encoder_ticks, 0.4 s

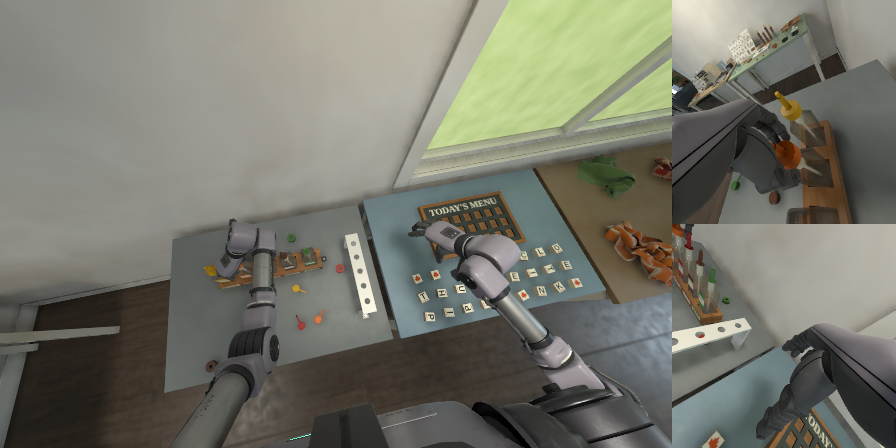R joints -27 41 131 35 -58 1, 350 -330 1092, 0 0 -100, 91 42 0, 96, tips 15 -12 123, 26 105 124, 5 106 125, -16 106 122, -40 102 103. L joints 17 -6 61 -38 -96 120, 450 317 955, 1 -1 -100, 42 -91 1, 42, tips 15 -18 124, 23 -75 125, 5 -75 125, -11 -40 66, -27 -38 60. Torso joints 702. Base. Camera 215 -11 1789, 35 -7 -93, -20 -98 0
1736,2520,3541,2450,1385,2062,96,15,-12,123,26,105,124,5,106,125,-16,106,122,-40,102,103,2247,1975,2746,1613,951,3408,42,15,-18,124,23,-75,125,5,-75,125,-11,-40,66,-27,-38,60,702,0,0,2048

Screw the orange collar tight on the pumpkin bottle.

1736,2521,3541,2452,1385,2063,96,15,-12,123,26,105,124,5,106,125,-16,106,122,-40,102,103,2345,2000,2623,1748,839,3662,42,15,-18,124,24,-75,125,5,-76,125,-12,-40,66,-27,-38,60,702,0,0,2048
